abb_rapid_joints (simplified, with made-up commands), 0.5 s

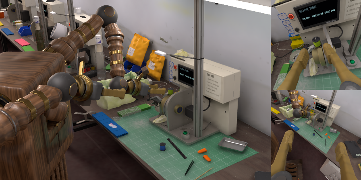R joints 131 64 75 140 121 25 1, 330 -55 433, 23 88 -41, 95 -29 -9, 100. L joints 135 53 4 139 16 92 146, 410 462 207, 65 67 -36, 72 -70 0, 36. Torso joints 324. Camera 636 -1054 881, -19 90 -40, 98 19 -6
T_ROB_R: MoveAbsJ [131.1,64.2,74.5,139.6,121.4,25.3,0.8], v10, fine, tool0;
T_ROB_R: g_MoveTo 100.0;
T_ROB_L: MoveAbsJ [135.2,52.8,4.1,138.6,16.3,92.3,146.4], v10, fine, tool0;
T_ROB_L: g_MoveTo 36.0;
Set_torso [323.9];

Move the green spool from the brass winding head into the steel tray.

T_ROB_R: MoveAbsJ [131.2,64.2,74.5,139.6,121.3,25.2,0.8], v10, fine, tool0;
T_ROB_L: MoveAbsJ [134.3,53.0,3.1,129.7,14.7,83.6,145.1], v100, fine, tool0;
